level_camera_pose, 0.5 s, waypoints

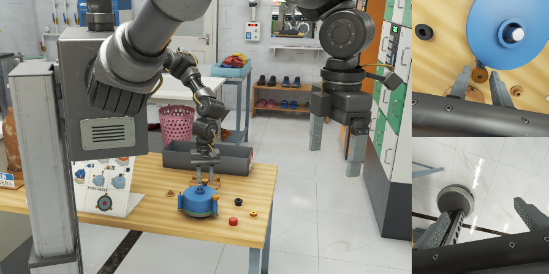R 223 259 649, 0 100 0, 26 0 -96, 110. L 1 665 1405, 0 100 0, -99 0 -11, 33. Base. Camera 765, 0 33 94, 100 -1 0
R556565412500600500526500404110 L500666601500600500401500489033 B500500500

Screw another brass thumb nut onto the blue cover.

L500666601500600500475500403033
